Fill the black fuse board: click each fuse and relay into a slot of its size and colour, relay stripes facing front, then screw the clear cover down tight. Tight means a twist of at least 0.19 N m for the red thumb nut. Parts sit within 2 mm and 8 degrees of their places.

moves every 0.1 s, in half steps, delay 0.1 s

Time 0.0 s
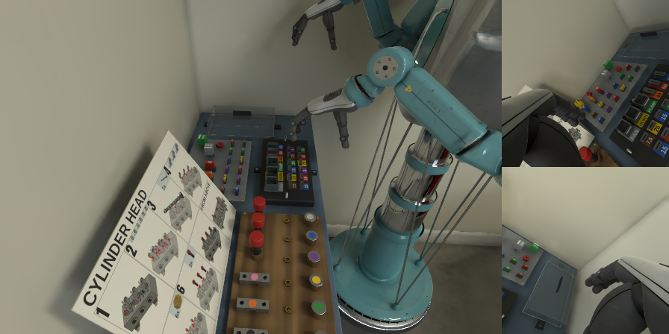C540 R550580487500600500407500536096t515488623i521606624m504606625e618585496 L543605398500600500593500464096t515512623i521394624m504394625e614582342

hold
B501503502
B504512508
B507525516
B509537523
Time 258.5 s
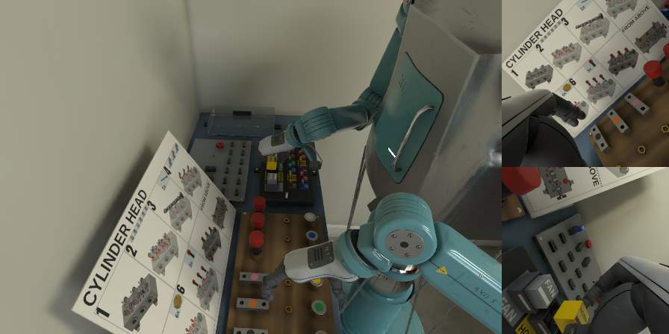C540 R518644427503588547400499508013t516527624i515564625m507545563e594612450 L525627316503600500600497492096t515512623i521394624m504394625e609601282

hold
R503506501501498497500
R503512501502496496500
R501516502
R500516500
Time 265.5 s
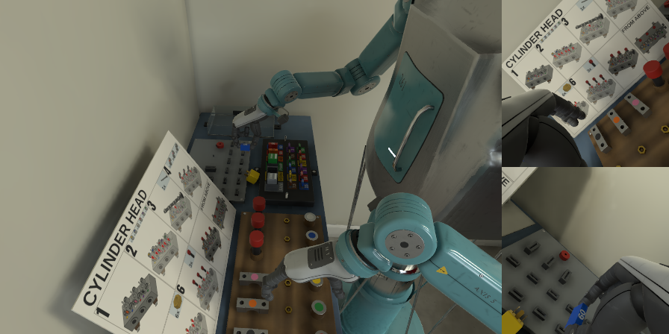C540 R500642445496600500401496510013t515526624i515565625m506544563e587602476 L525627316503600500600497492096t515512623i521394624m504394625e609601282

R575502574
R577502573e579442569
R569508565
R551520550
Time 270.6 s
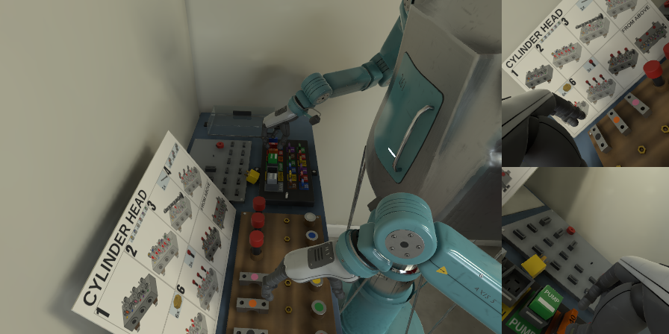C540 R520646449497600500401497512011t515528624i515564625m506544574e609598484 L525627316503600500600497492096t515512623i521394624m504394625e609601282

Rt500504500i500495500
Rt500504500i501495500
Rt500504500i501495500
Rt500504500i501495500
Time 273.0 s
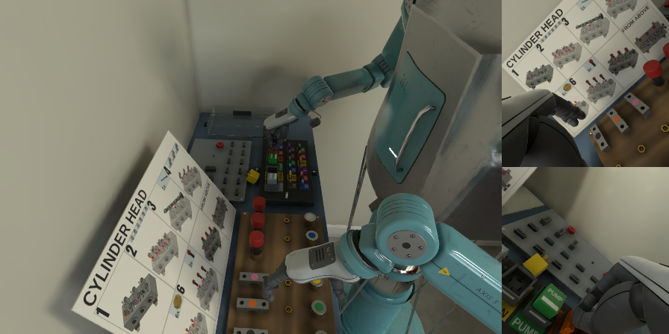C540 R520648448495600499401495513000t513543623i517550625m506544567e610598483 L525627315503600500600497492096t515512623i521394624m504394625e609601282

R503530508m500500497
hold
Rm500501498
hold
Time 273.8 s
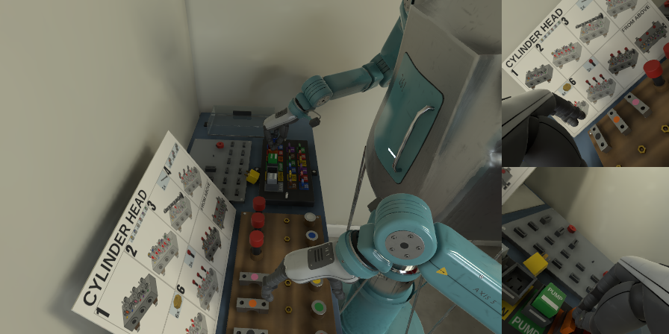C540 R521647450497600500401497513000t510545622i517548625m506545563e609597485 L525627316503600500600497492096t515512623i521394624m504394625e609601282

R500480539t508525488i505473485
R499494534t507504500i500500501m500499502
R499506523t507505499i500499500m500499503
R501516509t507505499i500498499m500499503
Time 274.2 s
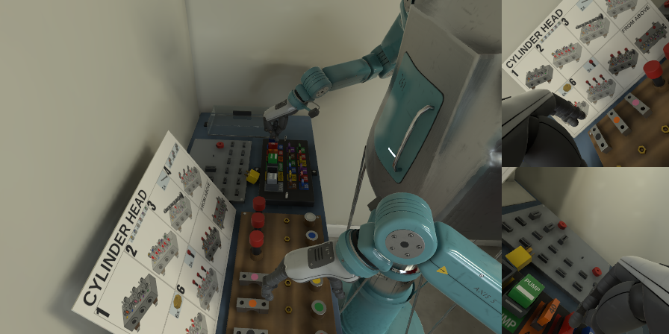C540 R521645457497600500401497513000t509552619i519537620m506545563e610593489 L525627316503600500600497492096t515512623i521394624m504394625e609601282

R503520501t506494503i498508503m500499504
R503522501m500499505
R501518502t506494504i499508502
R504518502t508515494i503489493m500500501
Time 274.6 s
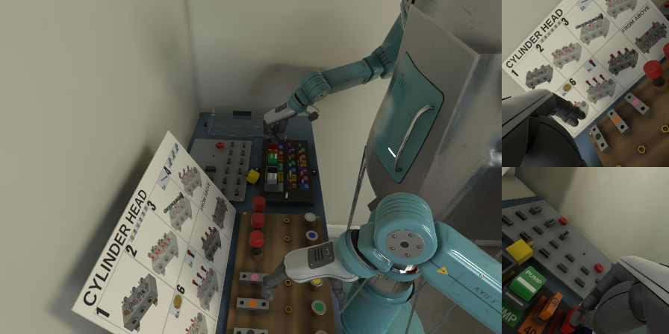C540 R521649457496600500401496513000t508549621i519538620m506544568e611593489 L525627316503600500600497492096t515512623i521394624m504394625e609601282

R504520502t509517493m500500497
R504520502t511528483i505480486
R503518501i504483489m500500497
Rt511524485i503485490m500500497
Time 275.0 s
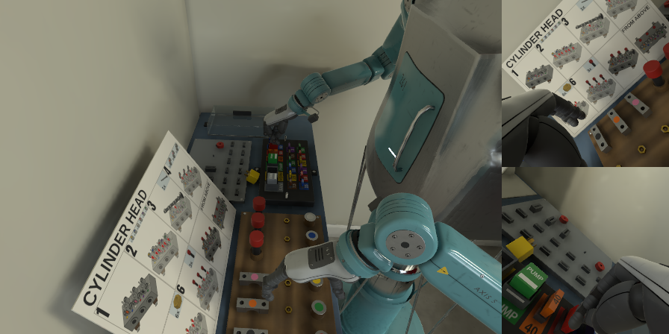C540 R521650458496600500401496513000t508554619i521531616m506545567e612594488 L525627316503600500600497492096t515512623i521394624m504394625e609601282

R502510499t511521488i502489492m500500498
Rt507494504i497514508m500498499
Rt507496503i497513507m500497501
R500506500t507496503i497514508m500497501
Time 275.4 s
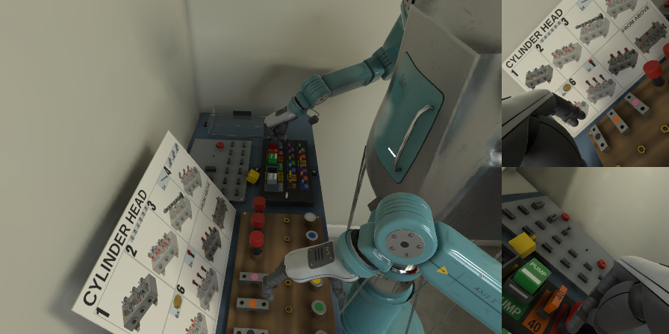C540 R522652458497600500401497513000t508555618i521528614m506546566e612594488 L525627316503600500600497492096t515512623i521394624m504394625e609601282

R498512501t507496503i497515508m500498502
R498516501t510523486i502490493m500499500
Rt507494504i496518510m500499501
Rt507488505i496523511m500499503
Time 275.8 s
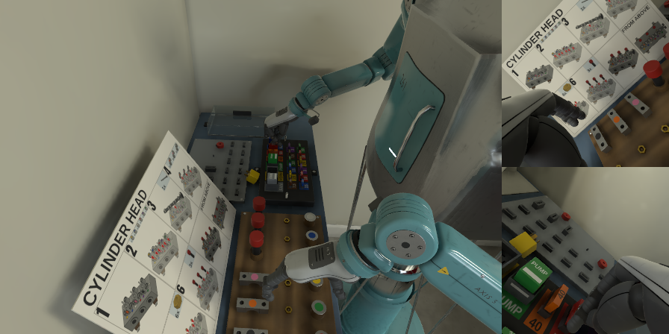C540 R522653458497600500401497513000t508555619i521527614m506545567e612594488 L525627316503600500600497492096t515512623i521394624m504394625e609601282

Rt507490505i496520510m500499504
Rt508492503i496522510m500499504
R496496501m500500504
R496478501
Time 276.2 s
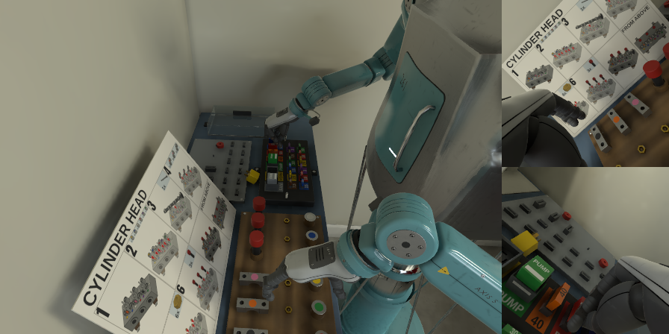C540 R522652458497600500401497513000t507548621i521530616m506543572e612594488 L525627316503600500600497492096t515512623i521394624m504394625e609601282

R492462510t512530482i502488491m500500498
R492458527i504484489
R496472537t511529483i504482487
R500492536t510523487m500500497
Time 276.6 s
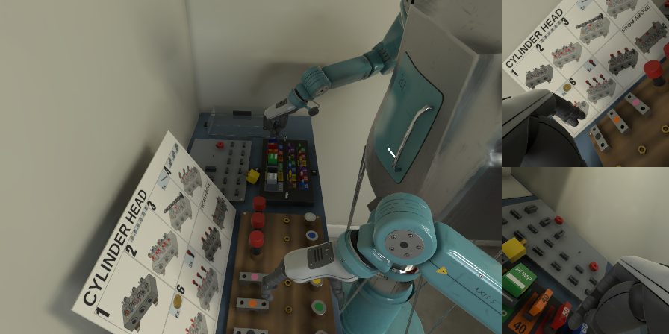C540 R521645462497600500401497513000t509555618i520532617m506544571e612589493 L525627316503600500600497492096t515512623i521394624m504394625e609601282

R500506524t508506499i500500501
R501520512t510522488i503487490m500500497
R502524503t508501501i499505503
R503526501t507494504i498511505
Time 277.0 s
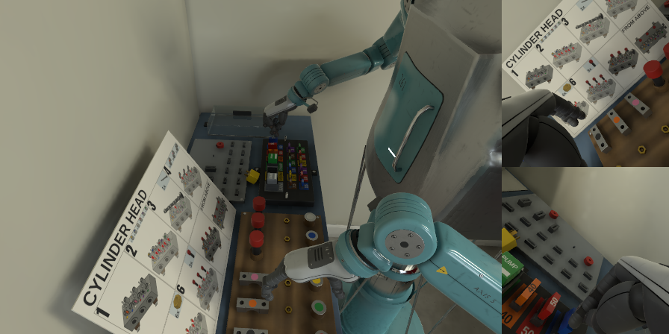C540 R522648466497600500401497513000t508554619i520534618m506545569e613589493 L525627316503600500600497492096t515512623i521394624m504394625e609601282

R503522501t507491504i498514506m501499498
R506524501t507490503i498516506m500499501
R507528503t507492503m500499503
R505532504t507503500i499506503m500499504
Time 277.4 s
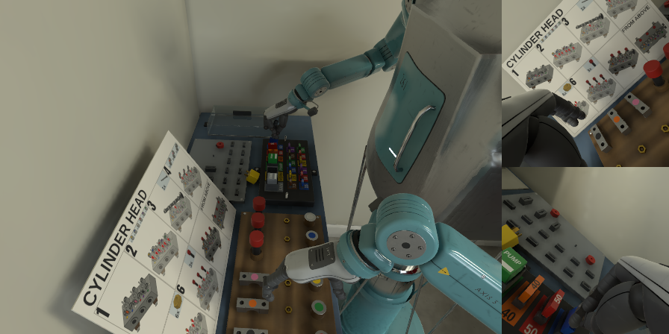C540 R521649465495600500401495513000t508547621i520535619m506544569e613589493 L525627316503600500600497492096t515512623i521394624m504394625e609601282

R507534503t509515494i501496497m500500501
Rt508509498i499502501m500500498
Rt508503501i499508504m500500498
Rt508504500i498508504
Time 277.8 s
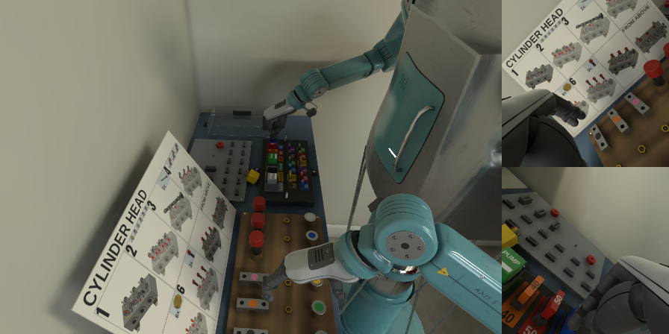C540 R521650465495600500401495513000t508550620i520531617m506544570e613590493 L525627316503600500600497492096t515512623i521394624m504394625e609601282

Rt508493503i497519508
R506520501t508493503m500500502
R503506501t512529483i503486490m500500501
R500496500m500500497
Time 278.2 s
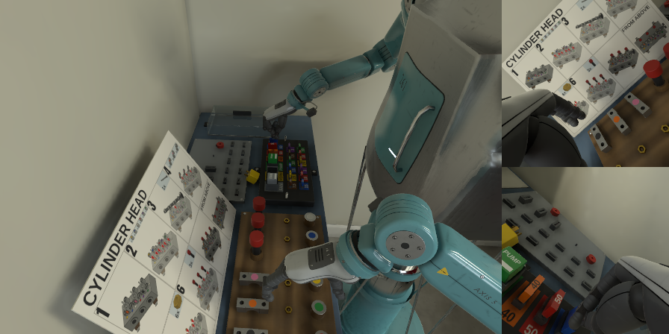C540 R521650466496600500401496513000t507548621i520533617m506544570e613590493 L525627316503600500600497492096t515512623i521394624m504394625e609601282

R497492499m500500497
R498484497t507493504i497513507m500500497
R499476496t507497503i498510506e496488512
R499474484501498504500t508497503m500499499
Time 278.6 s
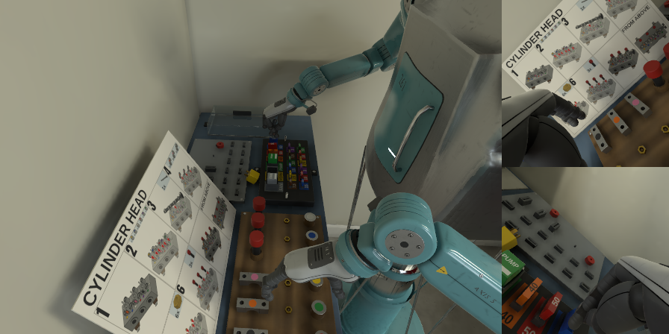C540 R521648465497600500401497513000t508552620i519536620m506545568e612589493 L525627316503600500600497492096t515512623i521394624m504394625e609601282

R498476462501498509500t507491504i498513505m500499502
R501484434502498513500m500499504
R501492412502496521500m500499504
R497496400501496523500m500499504
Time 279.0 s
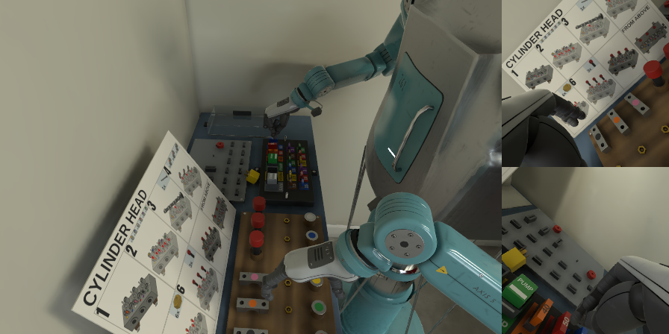C540 R520643453487599501402486511000t508548621i519541622m506544571e614595487 L525627316503600500600497492096t515512623i521394624m504394625e609601281

R498498397501496523500
R498498405502496521500t507494503m500500502
R499498421502496518500i499509504e512532436
R499500442502498513500t506494502e510520454
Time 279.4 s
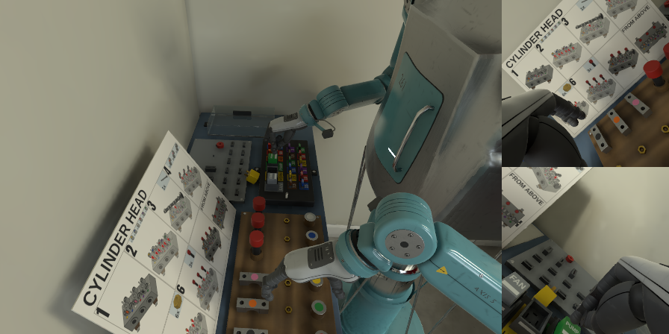C540 R519642434473596502404473508000t507548622i518541622m506543573e617603474 L525627316503600500600497492096t515512623i521394624m504394625e608601282

R501500463501498509500t506494502i500510503e507512471
R501500480t506498501i501506503m500500498e503506483
R500502493499500503500m500500497e501502494
Rt505498501m500500497e502500499
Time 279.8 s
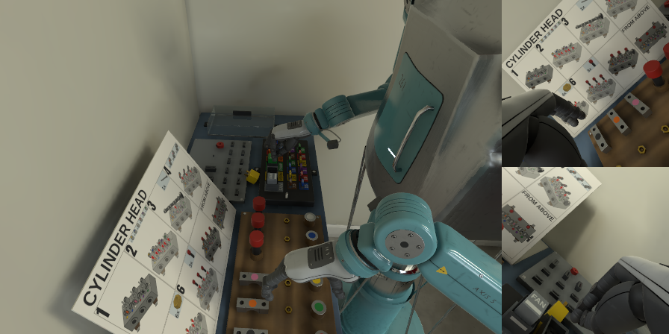C540 R519642427467594502406467507000t509548621i519543623m506544572e618606466 L525627316503600500600497492096t515512623i521394624m504394625e608601281

R500502500500500500500t504494502i500508503m500500497
Rt503493502m501500500
R500500500t503494502m500500502
Rt503497501i502505502m500500503
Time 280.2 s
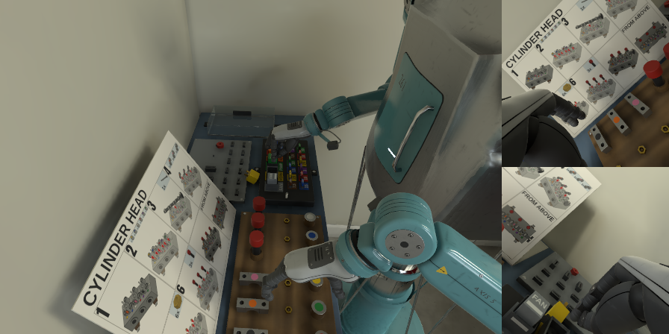C540 R519642427467594502406467507000t509546622i519545624m507543571e618606466 L525627316503600500600497492096t515512623i521394624m504394625e608602281

Rt508499501i501512504m500500504
Rt531509496i501538505m499504523
Rt546523483i506569495m497538550
Rt545539468i508583473m497591539
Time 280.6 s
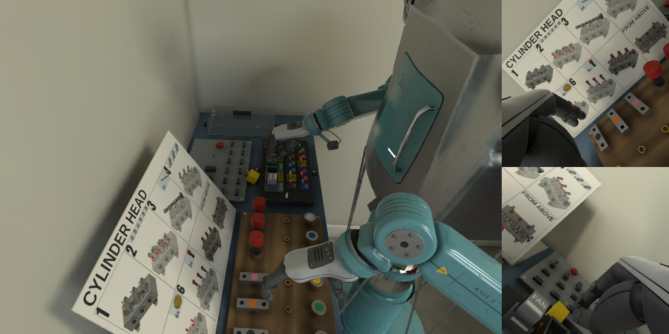C540 R519642427467594502406467507000t536553619i522579629m505548598e619606466 L525627316503600500600497492096t515512623i521394624m504394625e608602281

Rt521546458i508564468m499601510
Rt500538464i504535474m501571484
Rt498521478i501514486
Rt496508492i497499501m501503497
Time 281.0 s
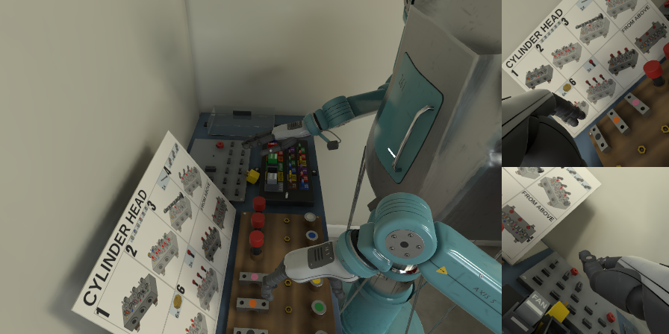C540 R519642427467594502406467507029t557600576i529642599m504647609e619606466 L525627316503600500600497492096t515512623i521394624m504394625e608602281

Rt499494506i491472521m500475513
Rt494477513i490438530m500423511
Rt483462512i493419520m501403474
Rt470453501i497437507m502427453
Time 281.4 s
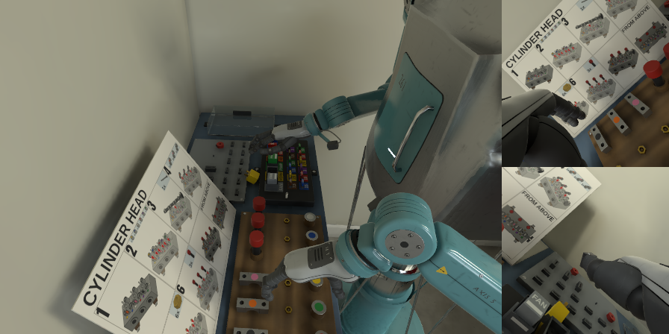C540 R519642427467594502406467507000t552589585i519602625m504596625e619606466 L525627316503600500600497492096t515512623i521394624m504394625e608602281

Rt474463495i498466498m502469455
Rt483478494i499488498
Rt493492497
Rt498497499m500500499
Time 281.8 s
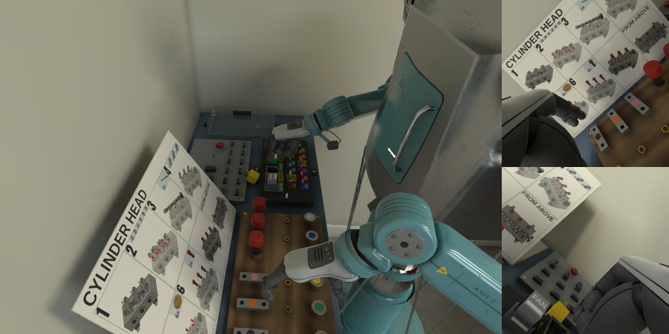C540 R519642427467594502406467507000t524547582i517554626m506543575e619606466 L525627316503600500600497492096t515512623i521394624m504394625e608602281

Rt499499504i499504501
Rt499495521i498520503
Rt496475539i498534502
Rt493450538i499543498
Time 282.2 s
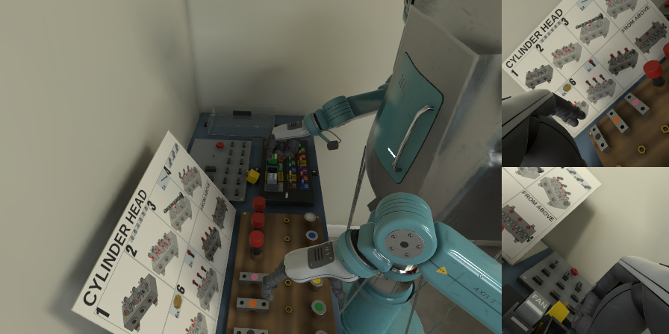C540 R519642427467594502406467507000t523545594i515564628m506544575e619606466 L525627316503600500600497492096t515512623i521394624m504394625e608602281

Rt493448521
Rt496466504
Rt498485497i500510497
Rt499493498
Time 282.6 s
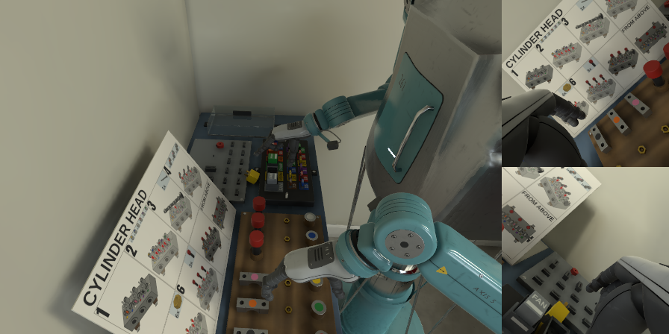C540 R519642427467594502406467507063t516493624i515599626m506544575e619606466 L525627316503600500600497492096t515512623i521394624m504394625e608602281

hold
hold
R497500499503492501500t500509501i500495501
R494500502507484500500t500515502i500489501
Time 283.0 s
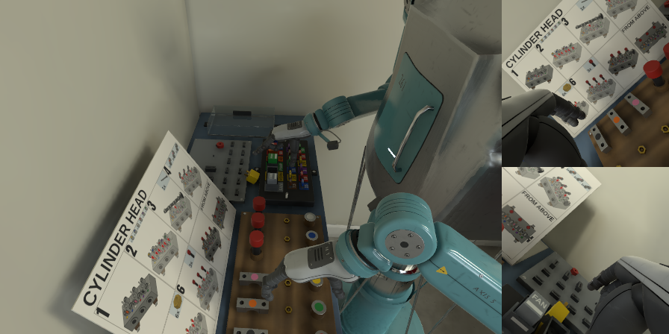C540 R519642427467594502406467507070t515488623i515603625m506544575e619606466 L525627316503600500600497492096t515512623i521394624m504394625e608602281

R489500502513472498500t500516501i500489500
R486502500516462499500t500513500
R480502499521450498500t500511500i500493499
R477502499524442496500t500513500i500489500
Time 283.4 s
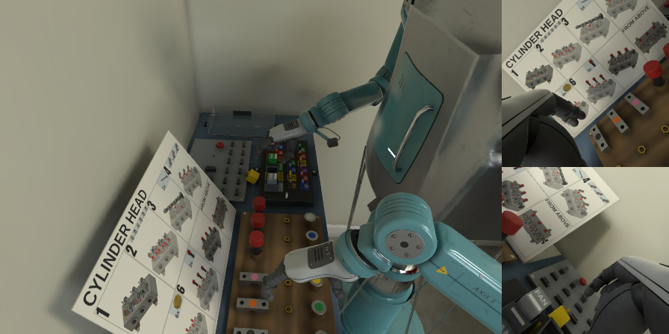C540 R516643427467594505408469476043t515508624i515589625m506544575e609601479 L525627316503600500600497492096t515512623i521394624m504394625e608602281

R477502501524440496500t500513500i500487500
R478502500525438497500t500511500i500488500
R478502500525438497500t500498500i500499500
R478502500525438497500t500507499i501490499m500500498
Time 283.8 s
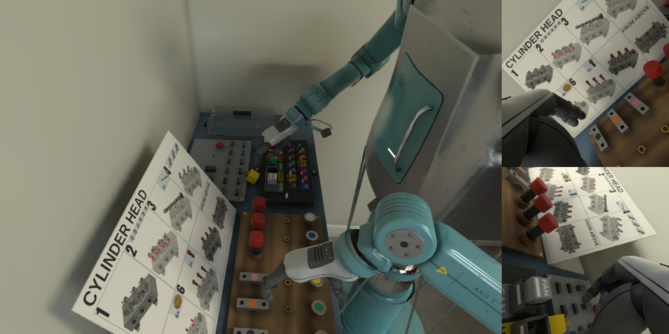C540 R512643427466594508425478437025t515520624i515576625m506544575e597593490 L525627316503600500600497492096t515512623i521394624m504394625e608602281

R481504501524440496500t500499500i500498500m500500499
R484506501524440496500t500503500i500495500m500500501
R481512501524444496500t500507499i500493499m500500501
R481522501521450498500t502522494i503478494m500500498
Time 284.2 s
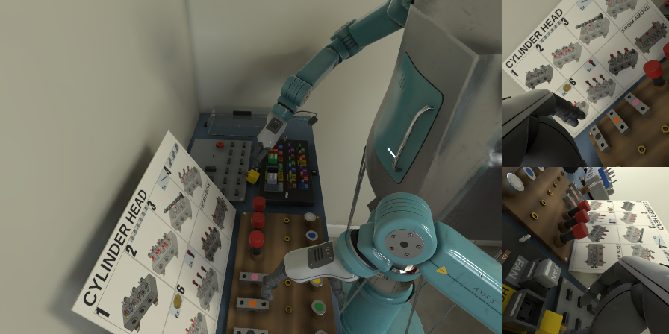C540 R507645428464593510464496407020t515522624i515571625m506543574e576578498 L525627316503600500600497492096t515512623i521394624m504394625e608602282

R484538499512470499500t500503500i500497500m500500499
R493550500t500494501i499506501m500500501
R499544498i498512503
R500528500i499506501m500500501
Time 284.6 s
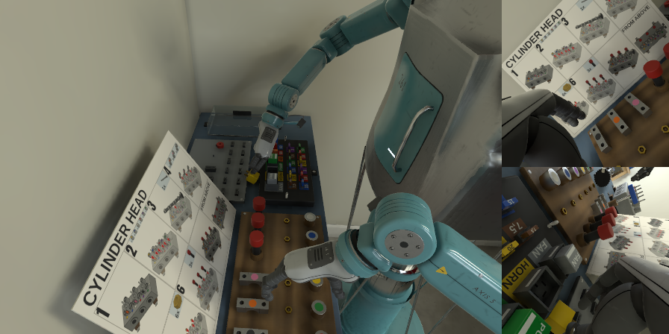C540 R505654428463592510476501403016t515525624i515569625m506543574e570578495 L525627316503600500600497492096t515512623i521394624m504394625e608602282

hold
hold
R500500500
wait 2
R500504500
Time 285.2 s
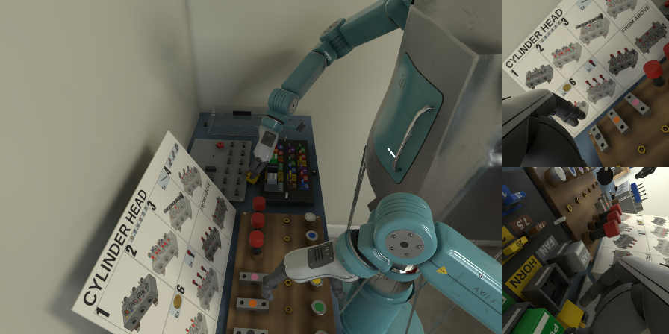C540 R505655428463592510476501403019t515522624i515570625m506543574e570579494 L525627316503600500600497492096t515512623i521394624m504394625e608602281

R500510500500498500500
R500512500
R499512498
R499512498
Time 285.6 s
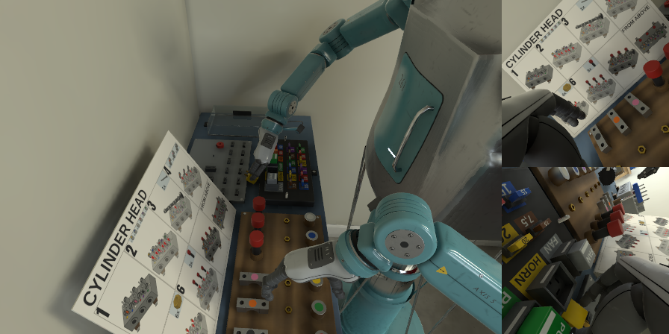C540 R505658428463592510477501403019t515522624i515570625m506543574e570580493 L525627316503600500600497492096t515512623i521394624m504394625e608602281

R500512500
R500512500
R500510500
R500508500
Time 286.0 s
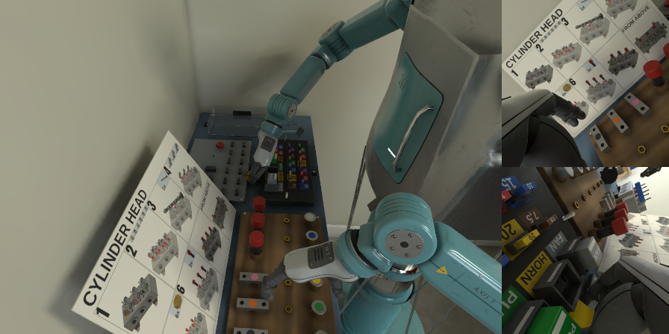C540 R505660428463592510477501403019t515522624i515570625m506543574e570581492 L525627316503600500600497492096t515512623i521394624m504394625e608602281

R500506500
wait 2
Rt500501500i500499500
Rt500505500i500496500
hold
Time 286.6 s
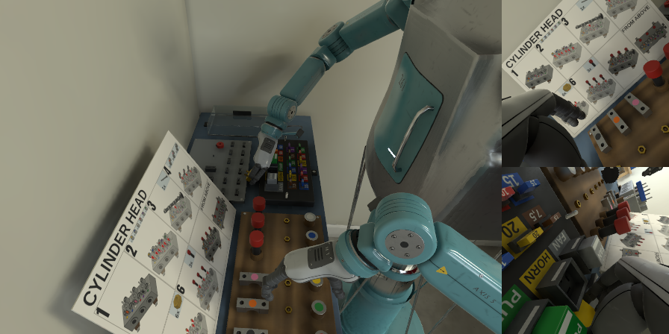C540 R505661428463592510477501403019t515523624i515570625m506543574e569581492 L525627316503600500600497492096t515512623i521394624m504394625e608602281

Ri500496500
Rt500503500i500495500
Rt500504499i501494499
Rt501513497i502486496m500500497
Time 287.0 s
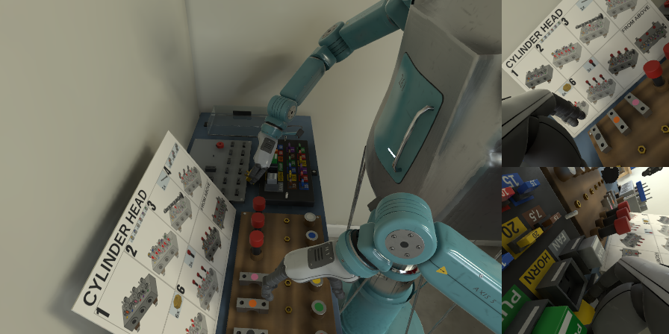C540 R505661428463592510477501403013t515526624i515567626m506543574e569581492 L525627316503600500600497492096t515512623i521394624m504394625e608602281

Rt502522493i503479492
Rt502522493i503479492m500500497
Rt502524492i503479492m500500497
Rm500500497
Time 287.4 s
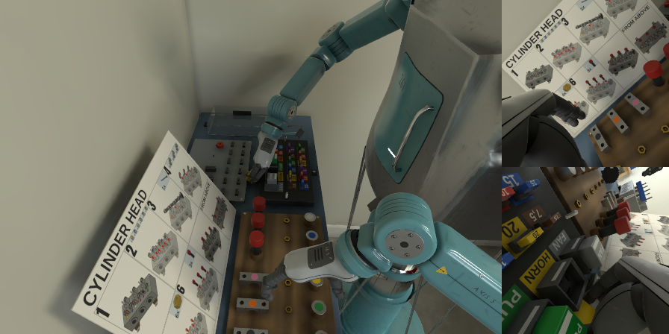C540 R505661428463592510477501403011t516528624i515565625m506544571e569581492 L525627316503600500600497492096t515512623i521394624m504394625e608602281

R500496500m500500497
R502492499m500500497
R500488500
R500486500m500500497
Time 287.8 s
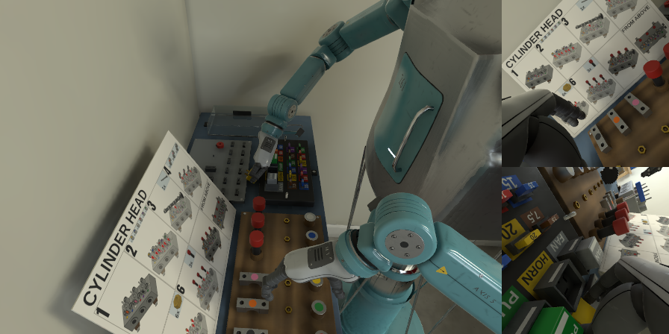C540 R505659428463592510477501403011t516528624i515565625m506544567e570580493 L525627316503600500600497492096t515512623i521394624m504394625e608602281

R498488501
R500494500m500500497
hold
hold
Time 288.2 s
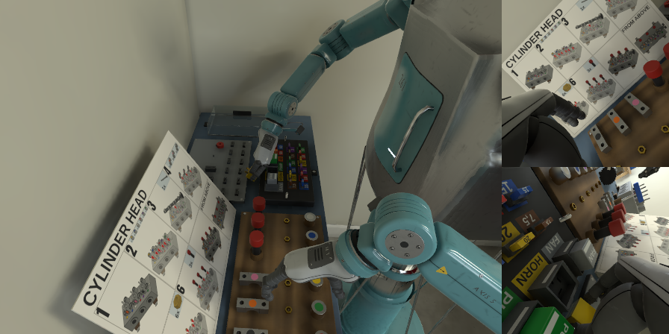C540 R505658428463592510477501403011t516528624i515565625m507544564e570580493 L525627316503600500600497492096t515512623i521394624m504394625e608602281

R498486501m500501499
R497474502500502500500
R490472510499508498500
R482480517495516496500
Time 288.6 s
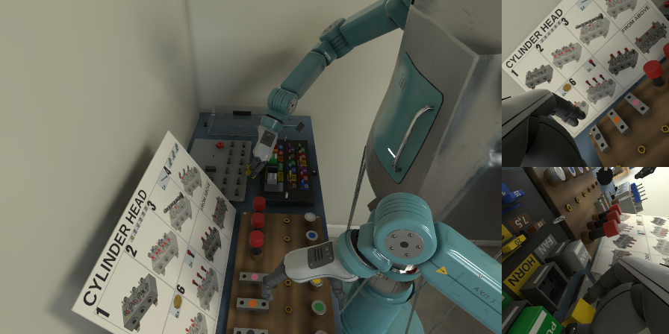C540 R504654429464593511475501403011t516528624i515565625m507545563e570578494 L525627316503600500600497492096t515512623i521394624m504394625e608602281

R478488520490528492500
R479494519489538491500
R476498521489542491500
R473500524487542492500
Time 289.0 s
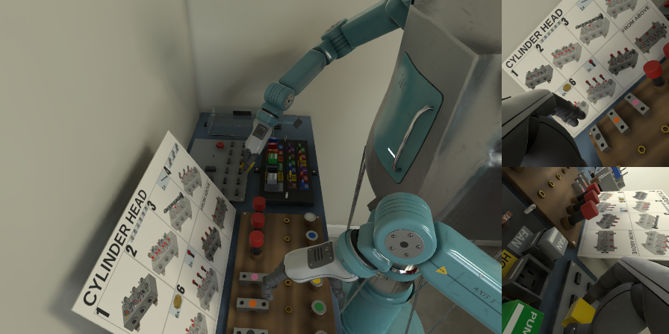C540 R499652433472595511451496413011t516528624i515565625m507545563e572580494 L525627316503600500600497492096t515512623i521394624m504394625e608602281

R470500528487542492500
R469500529487542492500
R469498529486542490500
R469498529486542490500
